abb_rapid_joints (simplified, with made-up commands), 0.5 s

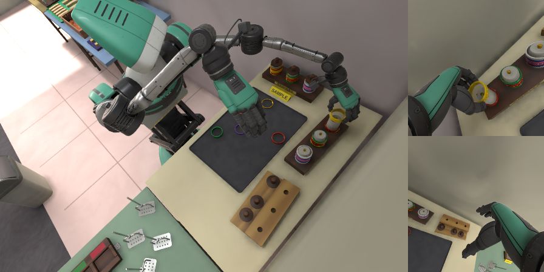R joints 133 6 -76 52 -106 102 -128, 586 -17 472, 0 0 -100, 99 -17 0, 96, tips 15 -12 123, 21 106 124, 4 106 125, -13 107 122, -28 104 102. L joints 98 39 -83 40 95 -56 -17, 731 368 128, 1 0 -100, -97 26 -1, 53, tips 16 -13 125, 21 -81 126, 4 -81 125, -12 -76 122, -28 -90 109. Torso joints 203. Base. Camera 816 -288 985, -46 26 -85, 73 66 -20
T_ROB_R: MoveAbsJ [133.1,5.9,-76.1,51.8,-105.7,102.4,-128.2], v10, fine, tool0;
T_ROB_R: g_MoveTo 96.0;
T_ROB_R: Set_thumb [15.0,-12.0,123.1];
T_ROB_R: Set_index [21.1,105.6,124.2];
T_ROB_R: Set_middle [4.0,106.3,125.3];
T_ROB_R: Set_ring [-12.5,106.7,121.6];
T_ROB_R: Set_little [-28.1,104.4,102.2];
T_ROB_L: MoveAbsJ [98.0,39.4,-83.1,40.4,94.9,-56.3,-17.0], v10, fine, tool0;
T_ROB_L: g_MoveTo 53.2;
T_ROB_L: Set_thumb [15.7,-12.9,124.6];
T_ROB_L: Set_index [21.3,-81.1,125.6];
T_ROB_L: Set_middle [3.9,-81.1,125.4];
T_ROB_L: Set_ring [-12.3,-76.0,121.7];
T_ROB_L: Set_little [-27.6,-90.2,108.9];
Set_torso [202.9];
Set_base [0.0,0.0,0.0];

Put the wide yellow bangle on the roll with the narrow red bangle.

T_ROB_L: MoveAbsJ [95.2,39.5,-82.5,40.5,94.7,-53.9,-17.6], v50, fine, tool0;
T_ROB_L: g_MoveTo 38.3;
T_ROB_L: Set_thumb [16.1,-18.4,124.3];
T_ROB_L: Set_index [21.1,-78.1,125.4];
T_ROB_L: Set_middle [4.0,-79.6,125.1];
T_ROB_L: Set_ring [-12.4,-76.5,121.7];
T_ROB_L: Set_little [-27.6,-90.3,109.0];
Set_base [-0.1,0.2,0.0];
